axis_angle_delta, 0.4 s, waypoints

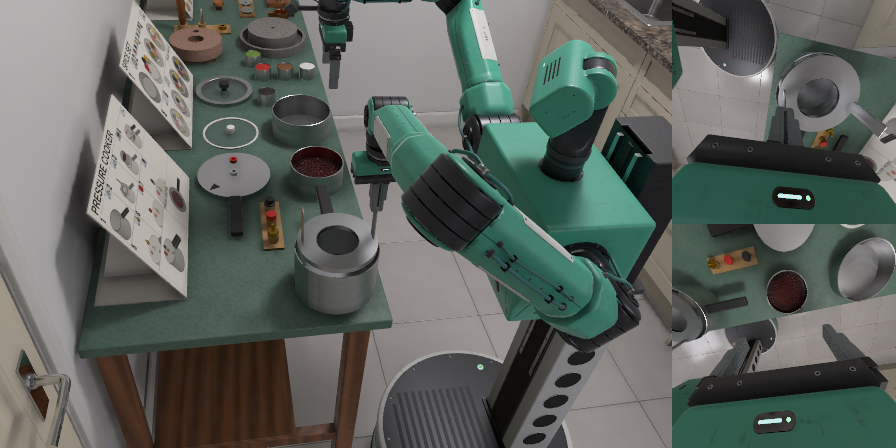R 422 -445 1202, 0 0 -100, 0 -100 0, 110. L 367 -91 1092, 0 1 -100, 100 4 0, 2. Camera 622 800 1874, -14 -72 -68, -99 14 6

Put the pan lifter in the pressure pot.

right position: 0.0 0.1 0.0; rotation: -0.70 -0.71 -0.05 0.1
left position: -0.1 -0.2 -6.3; rotation: -0.06 -0.73 0.68 0.6; gripper: 0.1
